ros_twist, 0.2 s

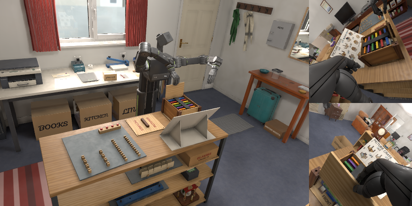R 350 14 279, 2 3 -100, 98 19 3, 2, tips 13 32 105, 18 48 105, 4 46 105, -10 43 102, -23 44 92. L 434 338 298, 0 0 -100, -52 85 0, 81, tips 13 10 103, 18 -89 104, 3 -90 105, -11 -90 102, -24 -88 86. Base. Camera 1796 -1124 1079, -73 48 -48, 50 86 9

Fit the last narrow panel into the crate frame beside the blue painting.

right_twist: {linear: {x: 0.015, y: 0.013, z: -0.177}, angular: {x: -0.07, y: 0.11, z: 0.01}}
right_gripper: {position: 0.000}
right_thumb: {thumb_x: 0.000, thumb_y: 0.000, thumb_z: 0.000}
right_index: {index_x: 0.000, index_y: 0.000, index_z: 0.000}
right_middle: {middle_x: 0.000, middle_y: 0.000, middle_z: 0.000}
right_ring: {ring_x: 0.000, ring_y: 0.000, ring_z: 0.000}
right_little: {little_x: 0.000, little_y: 0.000, little_z: 0.000}
left_twist: {linear: {x: 0.000, y: 0.000, z: 0.000}, angular: {x: 0.00, y: 0.00, z: 0.00}}
left_gripper: {position: 0.081}
left_thumb: {thumb_x: 0.000, thumb_y: 0.000, thumb_z: 0.000}
left_index: {index_x: 0.000, index_y: 0.000, index_z: 0.000}
left_middle: {middle_x: 0.000, middle_y: 0.000, middle_z: 0.000}
left_ring: {ring_x: 0.000, ring_y: 0.000, ring_z: 0.000}
left_little: {little_x: 0.000, little_y: 0.000, little_z: 0.000}
cmd_vel: {linear: {x: 0.000, y: 0.000}, angular: {z: 0.00}}
